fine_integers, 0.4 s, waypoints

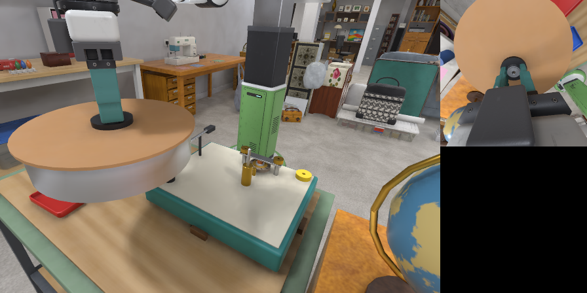R 841 290 1091, 0 0 -100, -41 -91 0, 28. Base. Camera 981 618 1208, -67 -57 -47, -66 75 4
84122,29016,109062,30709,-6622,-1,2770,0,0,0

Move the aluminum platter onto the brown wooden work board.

88572,26000,100502,30681,-6756,-7,0,2,2,1
